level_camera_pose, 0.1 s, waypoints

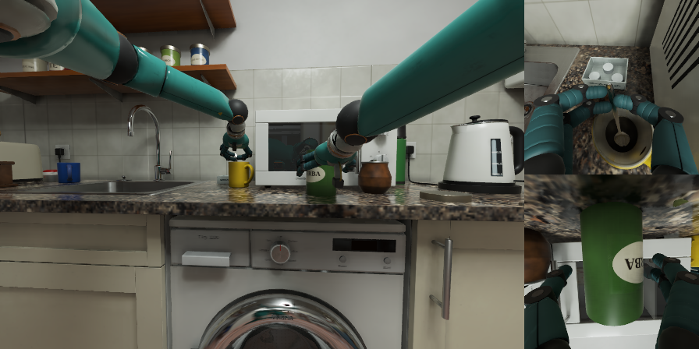R 171 11 544, 4 35 94, -100 1 4, 114, tips 0 -67 146, 12 65 146, -12 65 147. L -104 -27 769, -12 55 82, 99 12 6, 4, tips 0 11 129, 12 -14 130, -12 -6 131. Camera 83, 0 5 100, 100 0 0
R543503386504535594400501504114t500500500i500500500m500500500 L474493442488555582599512506004t500500500i500500500m500500500

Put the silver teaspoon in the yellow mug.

R543498375504535594400500504115 L474493442488555582599513506015t500507500i500493500m500491500
